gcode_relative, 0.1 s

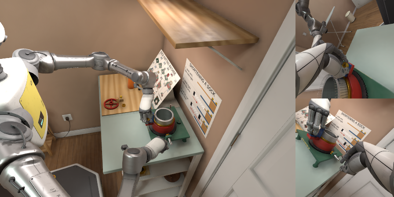R 607 -229 138, 39 16 -91, 84 34 42, 7, tips 17 39 135, 26 62 136, 7 62 135, -10 43 72. L 621 -23 144, 20 -15 -97, 61 79 1, 17, tips 17 -38 133, 25 -71 134, 7 -72 134, -11 -45 64. Base. Camera 345 -651 898, 30 69 -66, 93 -37 4

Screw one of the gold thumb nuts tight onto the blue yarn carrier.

T1 G91 G1 X0.0 Y0.0 Z0.0 A0.0 B0.0 C0.0 S6.2
T2 G91 G1 X0.3 Y0.1 Z0.4 A-0.1 B0.1 C-6.9 S1.7
T2 M100 (thumb) -1.0 9.1 4.1
T2 M100 (index) 0.1 -4.8 1.5
T2 M100 (middle) 0.1 -5.0 1.5
